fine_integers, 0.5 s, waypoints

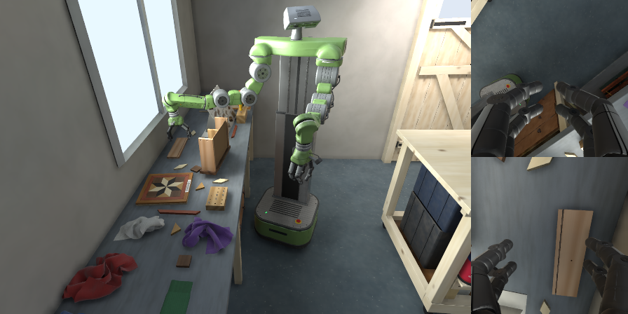R 413 -619 943, -4 8 -100, 43 -90 -9, 102, tips 18 -59 147, 18 58 147, -18 59 147, -18 -59 147. L 679 220 1020, -1 0 -100, 90 -43 -1, 18, tips 19 17 146, 18 -18 147, -18 -17 146, -18 17 146. Base. Camera 1678 421 1729, -76 -39 -51, -43 90 -5
41349,-61921,94344,-29816,-6799,279,10185,1838,-5938,14684,1842,5847,14662,-1842,5882,14687,-1842,-5890,14664,67897,22042,102016,-26563,-16673,52,1813,1854,1654,14646,1842,-1758,14694,-1842,-1721,14618,-1842,1718,14647,0,0,0

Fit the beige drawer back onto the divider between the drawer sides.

39459,-67839,90871,-30845,-5939,61,10259,1838,-6035,14680,1842,5879,14657,-1842,5914,14681,-1842,-5889,14665,67929,21999,102019,-26568,-16670,50,1804,1853,1680,14578,1842,-1820,14610,-1842,-1745,14623,-1842,1698,14571,4,6,1
